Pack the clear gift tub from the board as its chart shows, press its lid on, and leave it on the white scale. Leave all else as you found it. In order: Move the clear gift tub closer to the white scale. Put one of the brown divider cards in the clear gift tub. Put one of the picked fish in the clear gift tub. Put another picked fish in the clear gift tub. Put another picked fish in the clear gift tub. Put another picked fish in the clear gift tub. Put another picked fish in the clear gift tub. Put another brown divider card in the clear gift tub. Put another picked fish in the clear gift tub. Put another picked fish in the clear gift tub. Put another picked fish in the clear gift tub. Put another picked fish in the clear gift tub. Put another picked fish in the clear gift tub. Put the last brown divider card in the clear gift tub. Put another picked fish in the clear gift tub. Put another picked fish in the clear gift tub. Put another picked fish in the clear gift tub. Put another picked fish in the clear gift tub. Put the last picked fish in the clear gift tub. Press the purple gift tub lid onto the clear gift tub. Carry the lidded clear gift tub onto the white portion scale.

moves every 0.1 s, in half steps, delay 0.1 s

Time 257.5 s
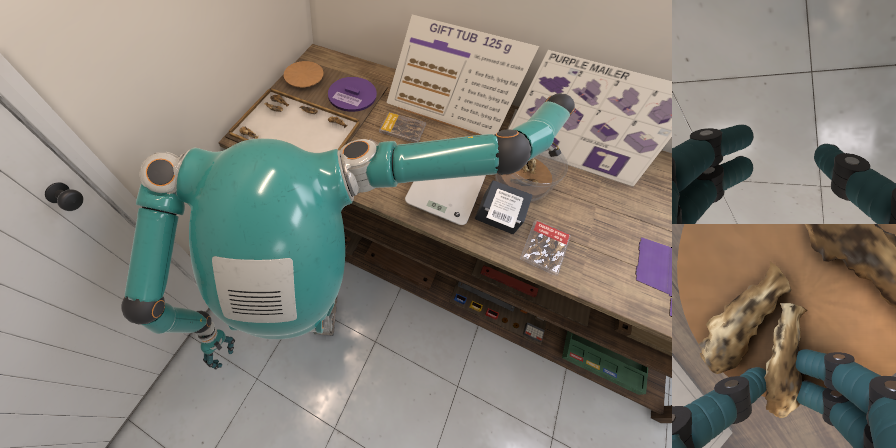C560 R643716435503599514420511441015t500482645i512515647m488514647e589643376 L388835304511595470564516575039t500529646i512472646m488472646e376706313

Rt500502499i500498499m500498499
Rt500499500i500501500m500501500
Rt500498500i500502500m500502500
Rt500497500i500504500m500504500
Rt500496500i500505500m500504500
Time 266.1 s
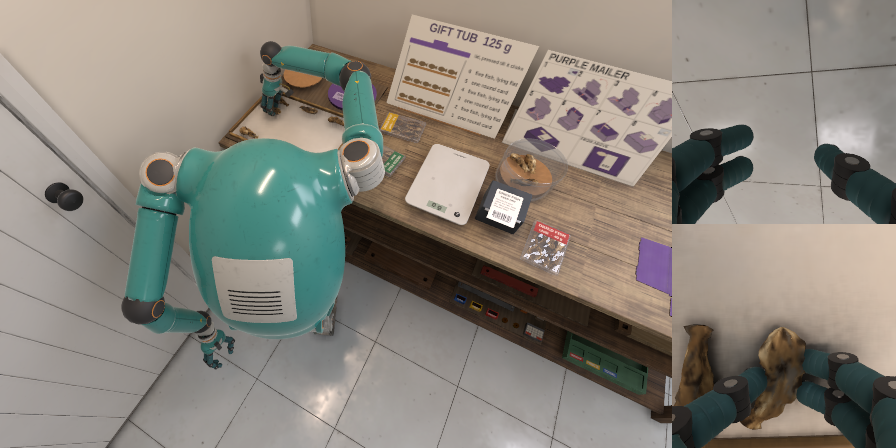C560 R435722508482598508455499411018t500481646i512517647m488515647e510663468 L388835304511595470564516575039t500529646i512472646m488472646e376705313

hold
Ri500493499
Rt500503499i500496499m500499500
Rt500506498i500494498m500496499
Rt500510497i500492497m500494498
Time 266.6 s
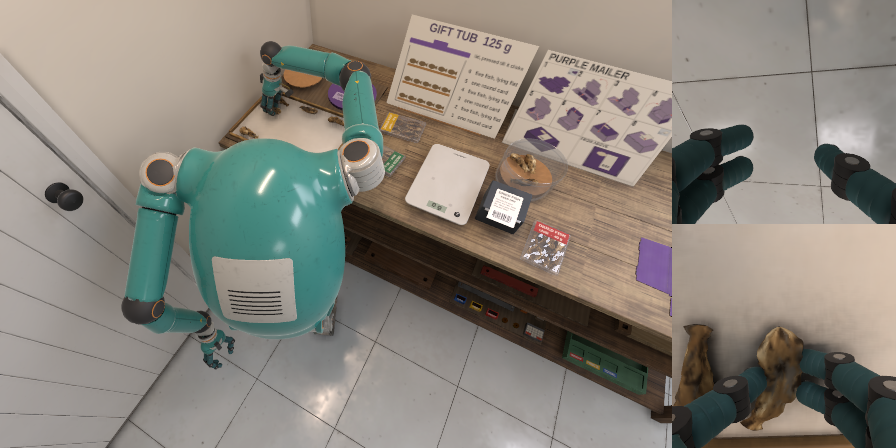C560 R435722508482598508455499411017t500481646i512516648m488515647e510663467 L388835304511595470564516575039t500529646i512472646m488472646e376705313

Rt500509497i500491497m500493498
R502502504t500509497i500491497
R502478502
R508450499
R531438488500492498500
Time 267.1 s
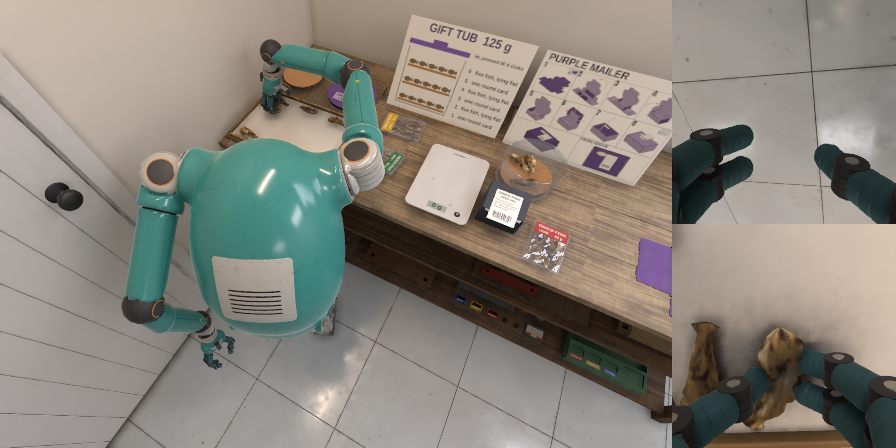C560 R435719509483598508455500411014t500483645i512515647m488514647e510662468 L388835304511595470564517575039t500529646i512472646m488472646e376706313

R562446473500484494500
R592464463499476492500
R611480456497472490500t500508497i500493497
R619490451497470490500i500492497e606484472
R621490449497468490500e604480465
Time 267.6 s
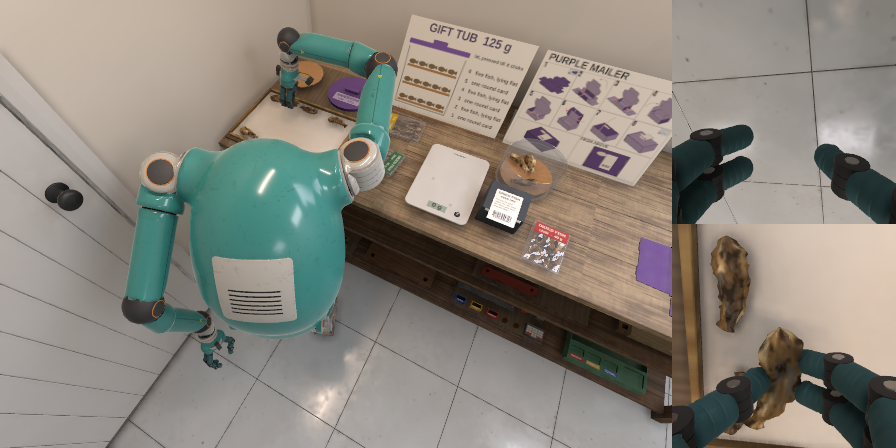C560 R457708500488599506472502404014t500483645i512515647m488514647e528655465 L388835304511595470564516575039t500529646i512472646m488472646e376705313

R619490449495468490500
R619490451493468490500
R621490451493468492500
R621492451493468492500
R619490451495470492500
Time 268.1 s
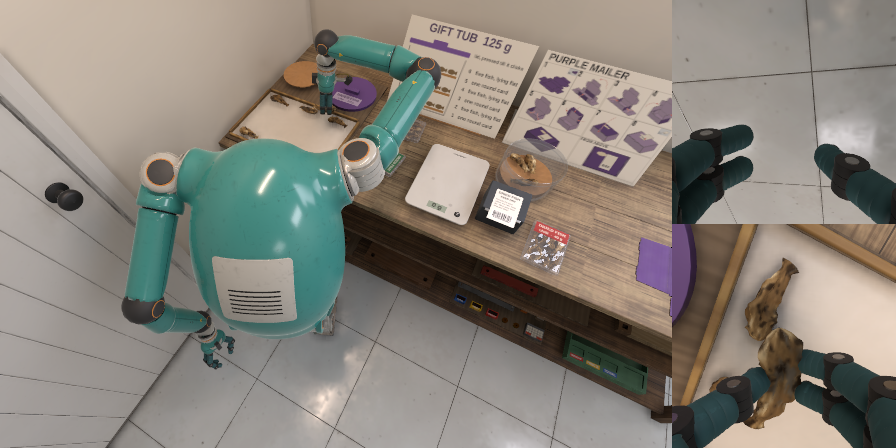C560 R490706487494600500502500400014t500483645i512514647m488514647e556652453 L388835304511595470564516575039t500529646i512472646m488472646e376705313

R619490451493470490500
R619490451493468492500
R617490452491468493500e566480411
R619490451491468493500t500507497i500494498
R617490452492468495500t500506498m500495498
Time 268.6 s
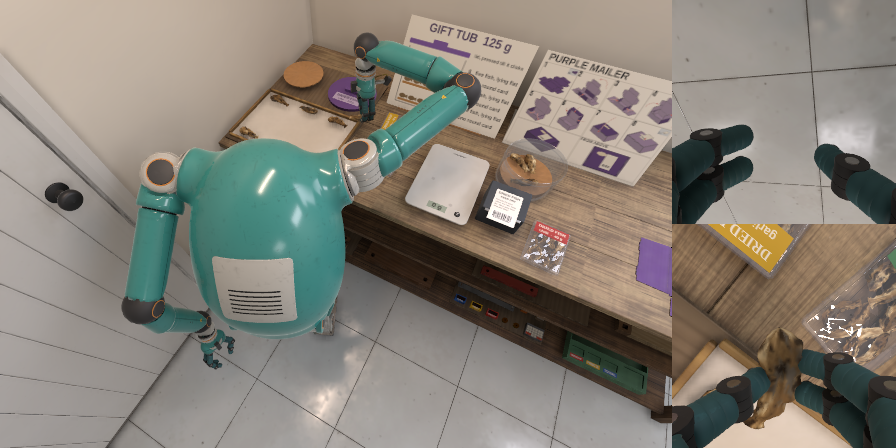C560 R522703474502600495530495405014t500483645i512514647m488514647e577649432 L388835304511595470564517575039t500529646i512472646m488472646e376705313

R619492451492470495500
R619490451492470495500i500495498
R617490452492468495500
R617490452492468495500t500507497i500494498
R619490451492468495500t500508497m500495498
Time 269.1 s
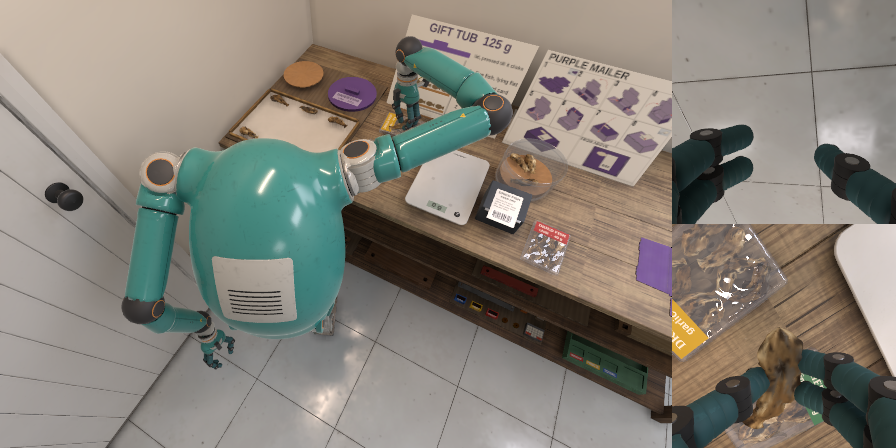C560 R555700461509599489556486418014t500482646i512515647m488513646e587644406 L388835304511595470564516575039t500529646i512472646m488472646e376705313

R619490451490470495500t500509497i500493498m500494498
R619490451490470497500e501490430
R619490451490468497500e497492436
R619490451490468497500e494490444
R619490451488470495500e493488454
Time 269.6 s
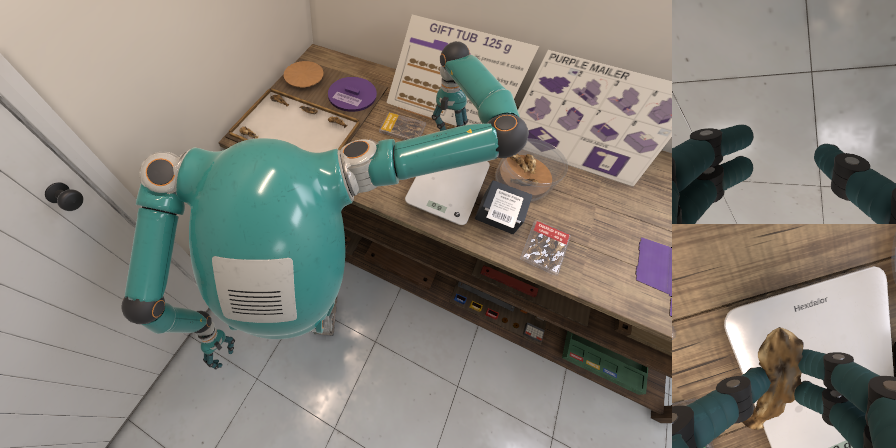C560 R587698448516597484576477439014t500483645i512515647m488514646e589640385 L388835304511595470564516575039t500529646i512472646m488472646e376706313

R617490452488470497500e493492462
R619492451488468497500e494494470
R619492451488468497500e496496478
R617494452488470497500e497496486
R619500453488470499500e498496496
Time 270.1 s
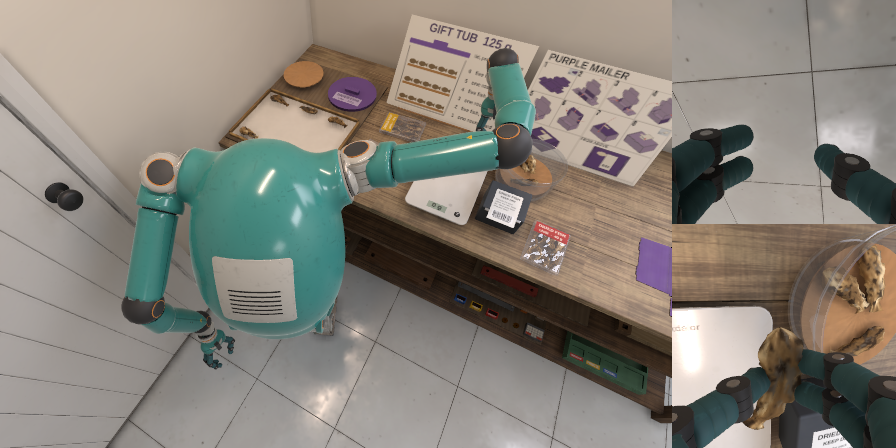C560 R620695435524595479589470465014t500483645i512515647m488514646e587638375 L388835304511595470564517575039t500529646i512472646m488472646e376705313

R619502453486470499500e500502506
R615502454486470497500e505506514
R607504456486472497500
R586502466490478499500
R559502478494484498500
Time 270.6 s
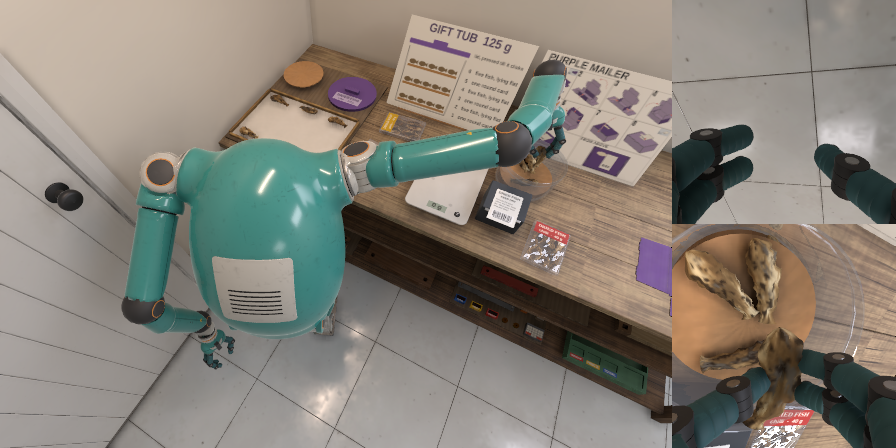C560 R648695423530592475594467491014t500483645i512515647m488514646e588639377 L388835304511595470564516575039t500529646i512472646m488472646e376705313

R529502492
R508500499498498498500
hold
hold
hold
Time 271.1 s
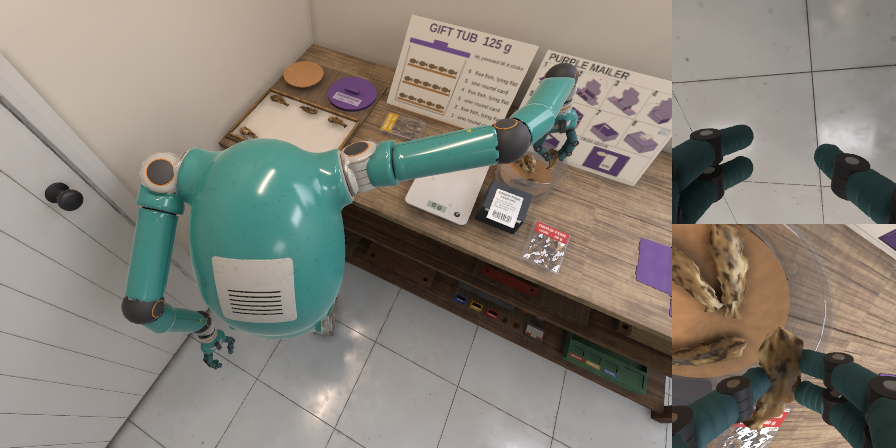C560 R656696420532591473594466498014t500483645i512515647m488514646e588639380 L388835304511595470564516575039t500529646i512472646m488472646e376705313

hold
R504528500498486498500
R508554499496474496500
R508564497496470496500m500493497
R508562497496474496500
R506552500498482498500e502508496
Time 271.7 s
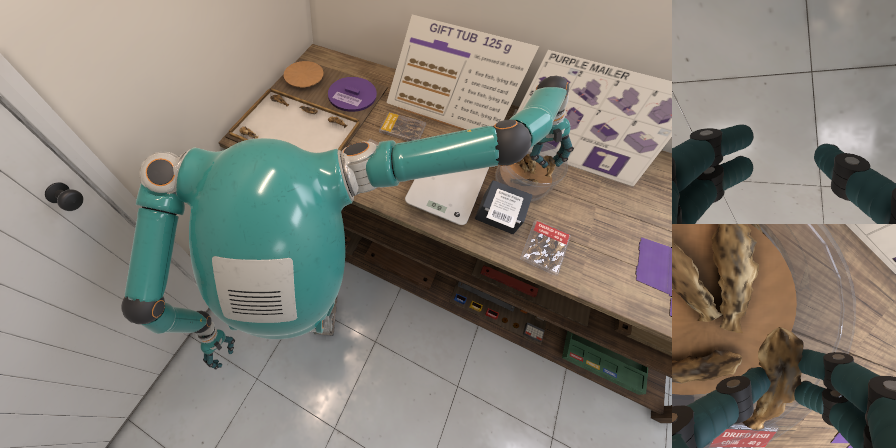C560 R658705420538589476592464513014t500483645i512515647m488514646e588639378 L388835304511595470564517575039t500529646i512472646m488472646e376706313

R504540500500492498500
R502532500
R502528498
R500516500
R500504500
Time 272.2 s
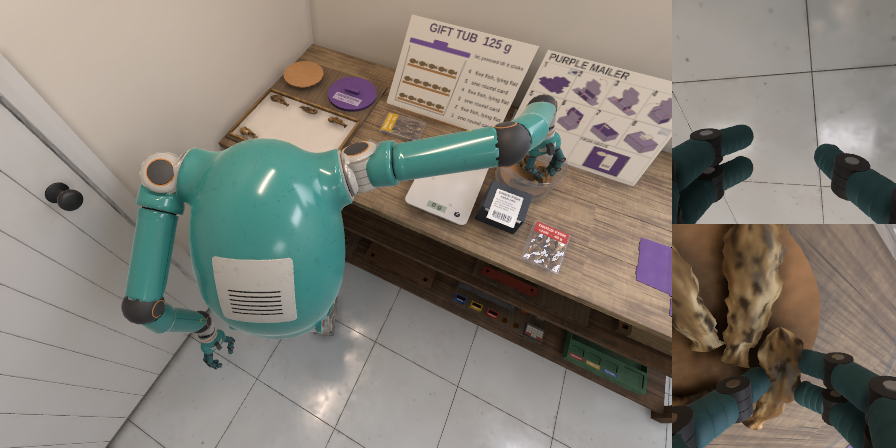C560 R659716420541589479590463521014t500483645i512515647m488513646e588640379 L388835304511595470564516575039t500529646i512472646m488472646e376705313

hold
hold
hold
Rt500504499i500496499m500496499
Rt500501500i500499500m500499500
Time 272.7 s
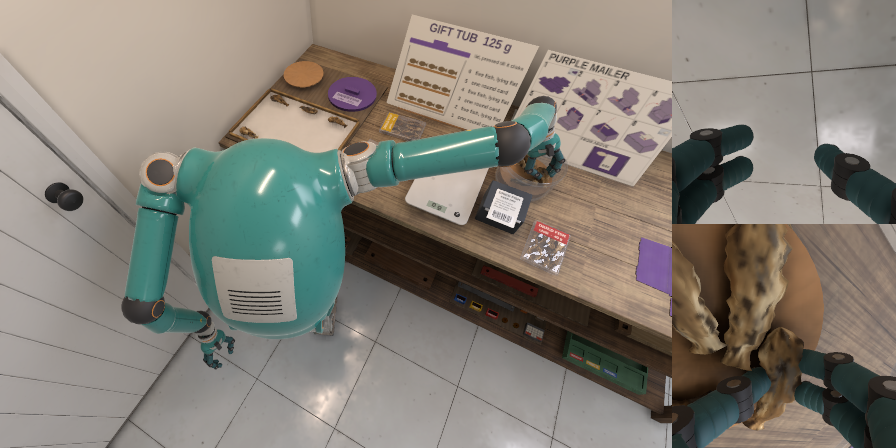C560 R659716420541589479590463521014t500483645i512515647m488514646e588640379 L388835304511595470564516575039t500529646i512472646m488472646e376706313

Rt500498500i500502500m500502500
Rt500497500i500503500m500503500
Rt500495500i500504499m500504499
Rt500491500i500508499m500508499
Rt500490500m500507500
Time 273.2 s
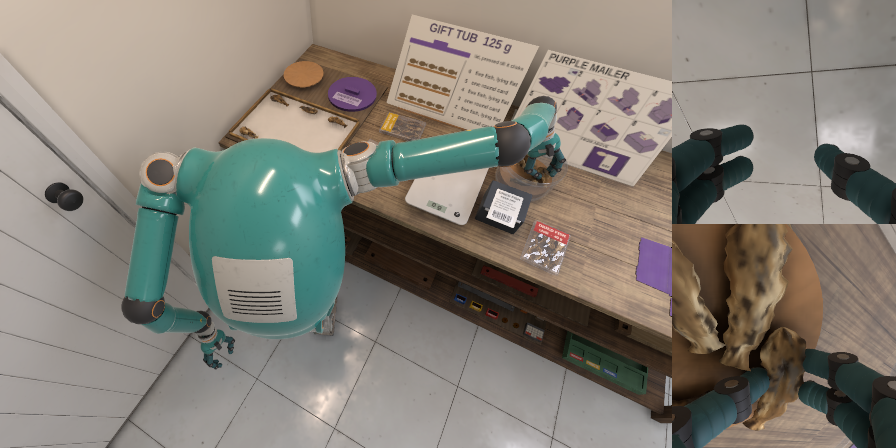C560 R659716420541589479591463521018t500482645i512518647m488517647e588640379 L388835304511595470564516575039t500529646i512472646m488472646e376706313

Rt500489501i500505500
Rt500489502
Rt500490502
R500492500t500490502m500502500
R500470500t500490503
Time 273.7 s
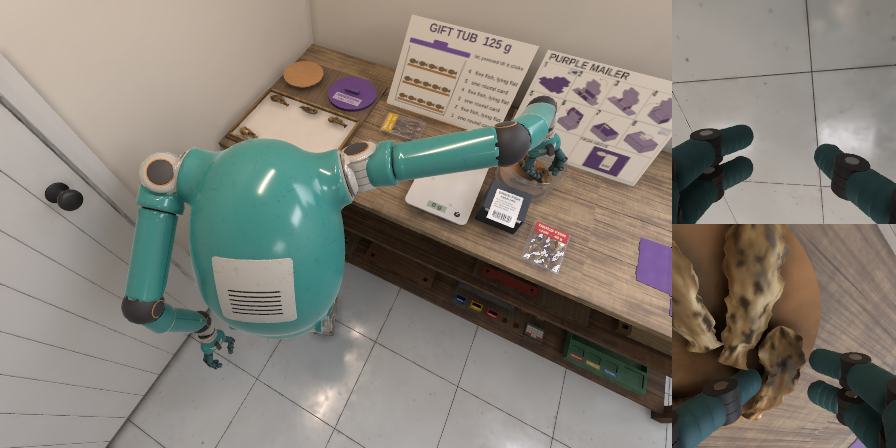C560 R659716420541589479590463521030t500476644i512524647m488523646e588640379 L388835304511595470564516575039t500529646i512472646m488472646e376705313

R498442502t500493502m500501500
R494418502500500500500t500504500
R470420506504506500500t500507499e492488472
R433438513510518501500t500507499e489490463
R401460521516528501500t500504499e489490461
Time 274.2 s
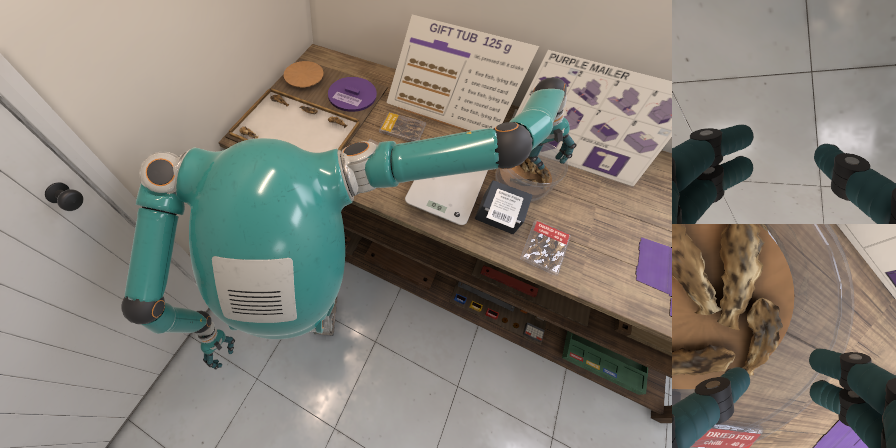C560 R656700421541589479591463519037t500470646i512524647m488524646e587638375 L388835304511595470564516575039t500529646i512472646m488472646e376705313

R382480527518536501500e490490467
R374494529518540503500e490494475
R372500531518540503500e495498484
R372502531518542503500e497500492
R372506533518542505500e500500502
